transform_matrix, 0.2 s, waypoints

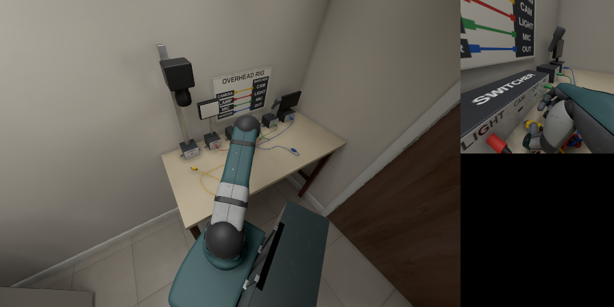R 323 -687 889, 58 -29 -76, -34 -94 10, 16, tips 17 25 106, 17 69 108, 7 44 74. Base. Head -59 47. Camera -19 104 1629, 36 -59 -73, -86 -52 0
matrix: 0.738 -0.339 0.583 0.323 -0.199 -0.935 -0.292 -0.687 0.644 0.100 -0.758 0.889; gripper: 0.016; thumb: 0.017 0.025 0.106; index: 0.017 0.069 0.108; middle: 0.007 0.044 0.074
base: 0.000 0.000 0.000
head: -1.027 0.814

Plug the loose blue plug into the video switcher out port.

matrix: 0.738 -0.339 0.583 0.321 -0.199 -0.935 -0.292 -0.686 0.644 0.100 -0.758 0.889; thumb: 0.017 0.024 0.106
